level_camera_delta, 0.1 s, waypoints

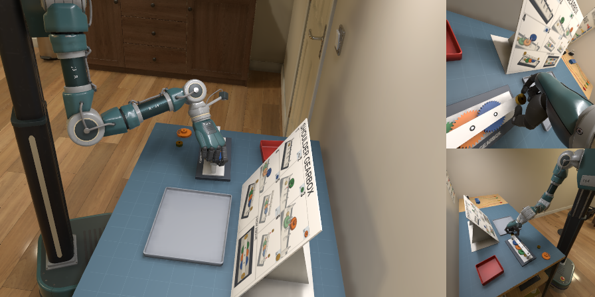R 20 740 1002, 0 100 0, 57 0 -82, 17, tips 16 24 107, 18 69 108, 7 44 65, -10 41 57, -21 41 51. Base. Camera 801, 4 57 82, 100 -7 0

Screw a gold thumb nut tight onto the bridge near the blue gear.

R501500499501424501501t500500499i499501500m500499509r500500505l500499505 B500500500
